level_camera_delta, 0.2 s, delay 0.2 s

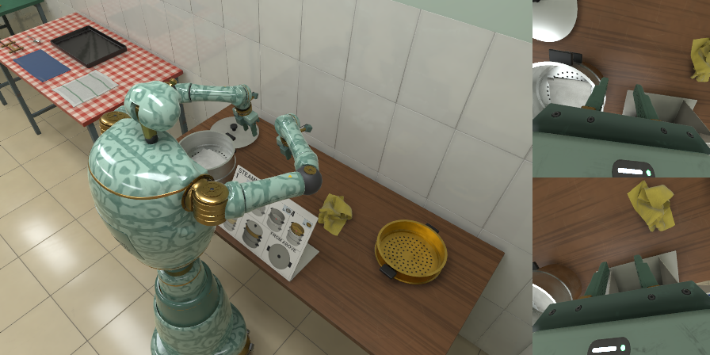R 98 1146 1199, 15 98 14, 69 0 -72, 45. L -81 1145 1385, 15 98 13, 70 -1 -71, 45. Base. Camera 1462, -1 72 69, 100 1 0

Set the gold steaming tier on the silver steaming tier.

R500500500 L500500499 B516385501
